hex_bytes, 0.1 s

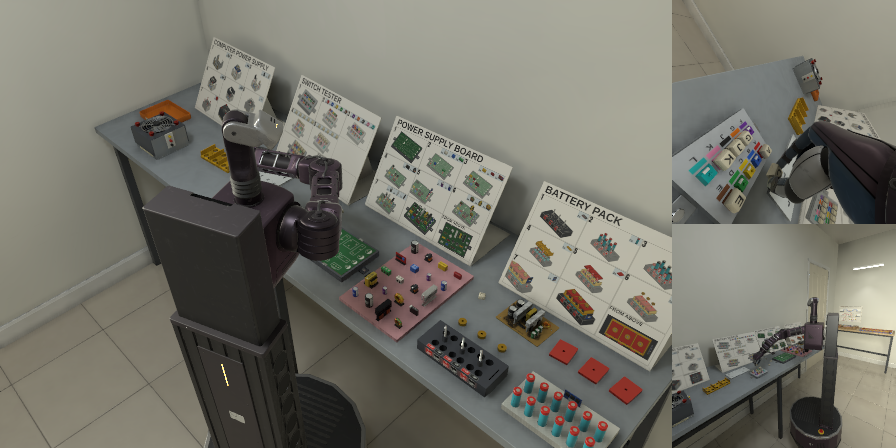R -335 1131 1600, 27 92 27, -69 -1 73, 6, tips 13 25 104, 13 50 106, 6 37 61, -8 34 53, -18 33 49. Base. Camera 1210, -4 64 77, 100 6 0

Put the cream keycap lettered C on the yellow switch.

81A80B82D800800800FFF800800800800800800800800800800800800800800800800800800
